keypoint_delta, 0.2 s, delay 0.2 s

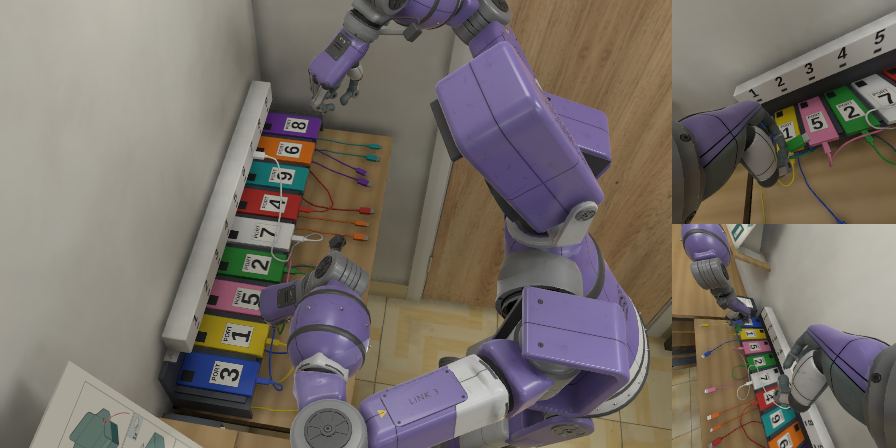R 3 814 832, 1 100 0, -81 1 -58, 4, tips 18 33 107, 18 61 108, 6 44 74, -10 40 66. L -91 1066 552, 2 99 14, 100 -3 3, 0, tips 17 -38 107, 19 -52 108, 7 -44 66, -10 -42 58. Base. Camera 2078, 0 82 58, 100 0 0

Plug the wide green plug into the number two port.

R500501500496499498503499503t500500500i500500500m500499500r500500500 L498503509480500508486500489t502486492i502512491m500499498r500500499 B500500500
